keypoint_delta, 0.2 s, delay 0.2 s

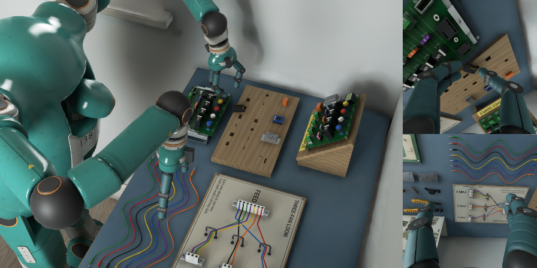R -13 1096 1004, 0 100 0, 24 0 97, 126, tips 0 -75 146, 12 74 147, -12 74 147. L 146 1270 1588, 25 97 1, 85 -23 48, 30, tips 0 24 145, 12 -23 147, -12 -23 147. Base. Camera 1357, 3 68 73, 100 -5 0

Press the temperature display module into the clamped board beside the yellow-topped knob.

R500500500 L489520487518486521571480486t500499500i500501500m500501500
